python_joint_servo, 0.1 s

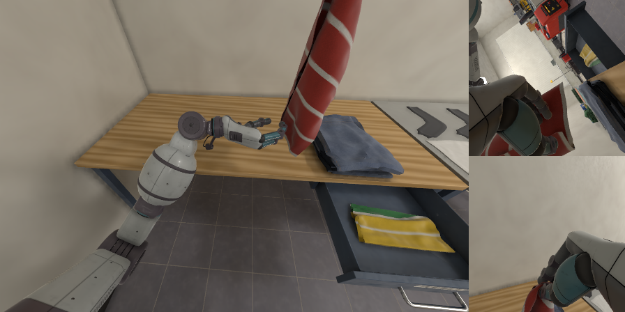R joints 8 137 62 119 73 -85 116, 677 -167 1414, 59 8 -80, 65 -64 42, 0, tips 19 44 154, 31 61 154, 6 64 156. L joints 59 19 -22 116 95 -60 -130, 682 -81 1033, 67 -74 -1, 74 67 0, 35, tips 21 -30 153, 30 -86 154, 6 -86 154. Torso joints 376. Base. Head 5 45. Camera 235 7 1328, 70 6 -71, 9 -100 0
right.servo_j([0.145, 2.396, 1.079, 2.085, 1.275, -1.475, 2.030])
right.gripper.move(0.000)
right.move_thumb(0.019, 0.044, 0.154)
right.move_index(0.031, 0.061, 0.154)
right.move_middle(0.006, 0.064, 0.156)
left.servo_j([1.034, 0.334, -0.376, 2.017, 1.652, -1.047, -2.268])
left.gripper.move(0.035)
left.move_thumb(0.021, -0.030, 0.153)
left.move_index(0.030, -0.086, 0.154)
left.move_middle(0.006, -0.086, 0.154)
torso.move(0.376)
base.move(0.000, 0.000, 0.000)
head.move(0.087, 0.785)

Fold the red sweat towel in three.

right.move_thumb(0.025, 0.078, 0.140)
right.move_index(0.028, 0.041, 0.145)
right.move_middle(0.007, 0.051, 0.149)
left.servo_j([1.049, 0.332, -0.383, 2.013, 1.643, -1.049, -2.246])
left.move_thumb(0.021, -0.031, 0.153)
left.move_index(0.030, -0.085, 0.154)
left.move_middle(0.006, -0.085, 0.155)
